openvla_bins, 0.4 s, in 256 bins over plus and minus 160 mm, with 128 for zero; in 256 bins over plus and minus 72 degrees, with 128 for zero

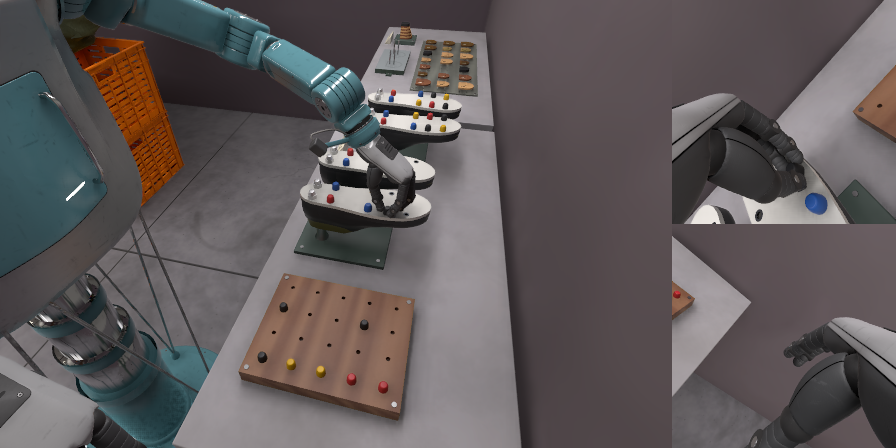R -195 190 308, 1 73 68, 94 22 -26, 96, tips 15 -12 123, 21 106 124, 4 106 125. L 97 -32 716, 2 74 68, -92 -25 30, 7, tips 15 -34 125, 25 -56 126, 6 -57 125. Base. Camera 586, -1 -73 -68

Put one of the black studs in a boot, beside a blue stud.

128 128 128 128 128 128 255 128 128 128 128 128 128 128 128 128 128 128 128 128 128 128 23 127 136 130 129 123 130 128 124 130 128 128 128
